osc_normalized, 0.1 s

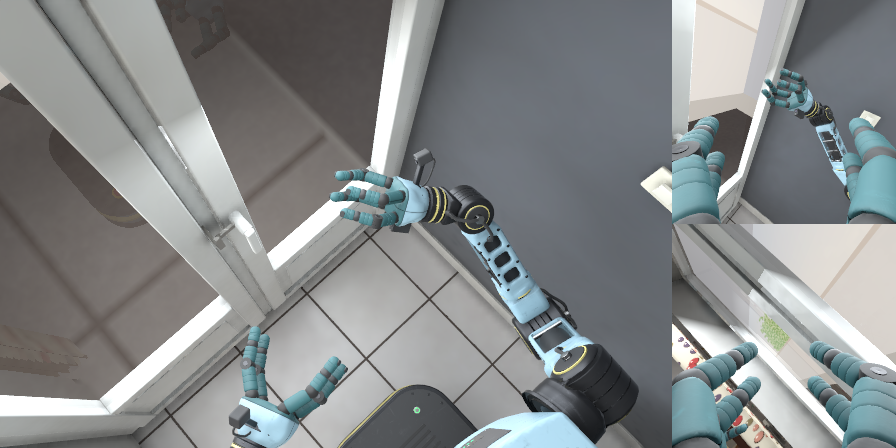R 528 -169 1303, 63 69 34, 66 -26 -70, 45, tips 19 -31 130, 19 31 131, -19 31 131, -19 -31 131. L 396 51 1306, 41 -91 -7, -85 -41 32, 112, tips 19 66 131, 19 -66 131, -19 -66 131, -19 66 131. Camera 295 64 2239, 21 -19 -96, -68 -74 0

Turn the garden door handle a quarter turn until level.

[0.046, 0.037, -0.061, 0.166, 0.078, 0.008, 0.15, 0.000, -0.028, 0.002, 0.000, 0.034, 0.002, 0.000, 0.034, 0.002, 0.000, -0.034, 0.002, 0.000, 0.000, 0.000, 0.000, 0.000, 0.000, -1.00, 0.000, 0.000, 0.000, 0.000, 0.000, 0.000, 0.000, 0.000, 0.000, 0.000, 0.000, 0.000]
